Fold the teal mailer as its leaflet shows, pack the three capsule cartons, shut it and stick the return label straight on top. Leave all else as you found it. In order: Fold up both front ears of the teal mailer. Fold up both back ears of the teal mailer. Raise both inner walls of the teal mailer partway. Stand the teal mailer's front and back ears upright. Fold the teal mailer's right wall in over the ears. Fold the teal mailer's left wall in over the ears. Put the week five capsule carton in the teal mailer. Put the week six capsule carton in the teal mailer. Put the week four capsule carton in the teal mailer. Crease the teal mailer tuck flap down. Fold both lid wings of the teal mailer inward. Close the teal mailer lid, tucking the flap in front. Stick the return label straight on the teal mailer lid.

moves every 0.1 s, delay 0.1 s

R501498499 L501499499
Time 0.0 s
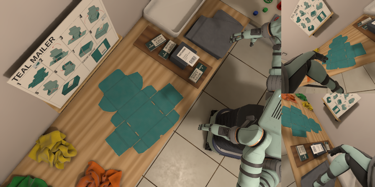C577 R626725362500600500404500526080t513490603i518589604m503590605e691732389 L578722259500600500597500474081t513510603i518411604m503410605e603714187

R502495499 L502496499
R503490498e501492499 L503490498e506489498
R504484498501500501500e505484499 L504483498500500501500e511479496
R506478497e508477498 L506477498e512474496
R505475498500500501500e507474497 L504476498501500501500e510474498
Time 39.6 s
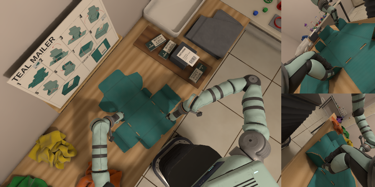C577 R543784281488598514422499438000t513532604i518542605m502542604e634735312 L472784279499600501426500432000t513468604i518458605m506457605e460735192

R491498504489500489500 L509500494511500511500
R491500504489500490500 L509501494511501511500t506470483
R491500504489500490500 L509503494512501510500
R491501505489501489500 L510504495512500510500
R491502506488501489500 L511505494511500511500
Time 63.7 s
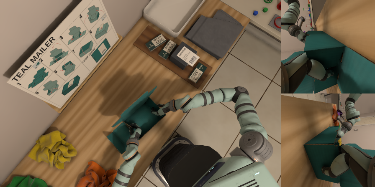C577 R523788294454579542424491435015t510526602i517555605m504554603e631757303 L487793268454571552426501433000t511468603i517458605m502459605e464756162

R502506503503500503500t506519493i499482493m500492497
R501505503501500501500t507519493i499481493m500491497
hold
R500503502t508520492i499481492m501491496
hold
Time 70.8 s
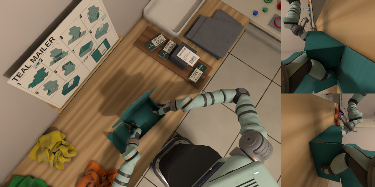C577 R523790296450574545426490434013t513526605i518552606m504553605e633759302 L487793268454572552426501433000t512468603i517458605m502460605e464756162

R501504500t500505499i500496499m500498499
R500505500t501509497i500495498m500497499
R500505500t500501500i500501500m500499500
R501506500
R500507500t501500501
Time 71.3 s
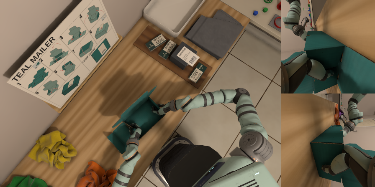C577 R523791296451575544425490434008t512528604i518549605m504550605e633759301 L487793268454572552426501433000t512468603i517458605m502460605e464756162

R500507501
Rt502501500
Rt502502499
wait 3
Rt501503499 Lt503472485i498517491m502508495
Lt501480492i499511495m503509493
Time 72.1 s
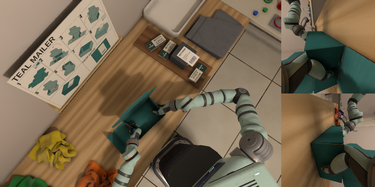C577 R523791295452576543425490434010t513527605i518551605m504550605e632758302 L487793268454572552426501433000t512468603i517458605m502459605e464756162

Lt500497500i500491502m502511484
Lt500520504i499469503m500511469
Rt501503500 Lt499537501i498460501m502506461
Lt500531499i497464497m501500468
Rt501504500 Lt502520497i496480495m500495485
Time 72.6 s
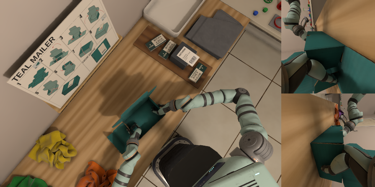C577 R523791296452576543425490434010t513527605i518551605m504550605e632758302 L487793268454572552426501433034t511493607i517426608m505468571e464756162

Lt503516496i497489497m500497493
Lt502513496
Lt501511496m501499495
Rt501503499 Lm501500496
R500507501 L500494500t499491501i499508500
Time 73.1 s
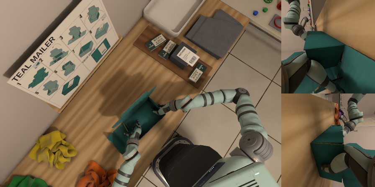C577 R523791296452576544425490434009t513528605i518551605m504550605e633759302 L487793268453572552426501433067t514516601i513411604m505463565e464756162

L499478500t499483499i499515493m500501497
Rt501503499 L498466499499500498500t500479493i500516489
R501508501 L497466496495499495500t500483489i501512488
L496472493491499492500t500489494i500503499
L495480490489499490500t500491499i501507500m500500499
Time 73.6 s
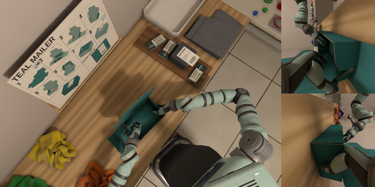C577 R523792295452576543425490434009t513529605i518551605m504550605e633758302 L486779266458578546427501432032t513492594i513431594m505464562e458744164

R500507501 L493485488488499489500t500501498i500502497m500500501
Rt501502499 L491488485488499488500t500500496i500501495
L487490482488499488500m500500501
L482492479488500489500t500499498
L478496475488501488500
